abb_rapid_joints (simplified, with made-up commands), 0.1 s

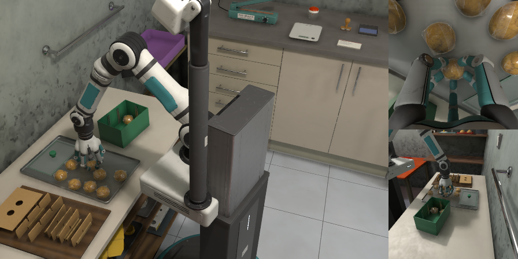R joints -13 38 111 0 31 12, 540 110 32, 0 0 -100, 100 0 0, 42, tips 0 -29 147, 27 -9 147, 18 24 147, -17 24 147, -28 -9 147. Torso joints 648. Base. Camera -548 920 1223, 45 -65 -62, -82 -57 0
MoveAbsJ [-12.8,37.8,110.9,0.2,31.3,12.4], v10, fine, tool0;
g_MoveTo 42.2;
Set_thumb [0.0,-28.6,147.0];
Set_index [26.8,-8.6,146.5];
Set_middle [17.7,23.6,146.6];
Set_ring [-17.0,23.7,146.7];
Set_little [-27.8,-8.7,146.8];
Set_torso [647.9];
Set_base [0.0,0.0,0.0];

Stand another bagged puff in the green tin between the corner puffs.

MoveAbsJ [-12.8,37.4,111.0,0.2,31.6,12.4], v20, fine, tool0;
g_MoveTo 27.2;
Set_thumb [0.0,-24.3,145.6];
Set_index [23.4,-7.7,145.3];
Set_middle [13.8,19.3,144.5];
Set_ring [-13.7,19.3,144.5];
Set_little [-22.3,-7.0,144.7];
Set_base [-0.1,-0.1,0.0];
